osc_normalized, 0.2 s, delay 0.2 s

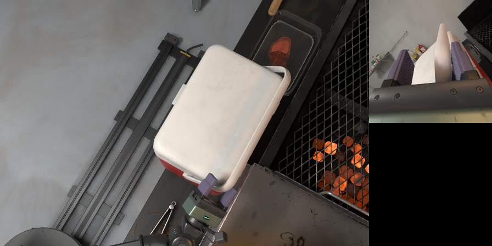R 635 -464 386, 96 -10 28, 8 -81 -57, 62. Camera 486 -445 1604, 20 12 -97, 50 -86 0

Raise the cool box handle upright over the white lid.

[-0.012, 0.173, 0.021, -0.244, -0.032, 0.007, -0.32]
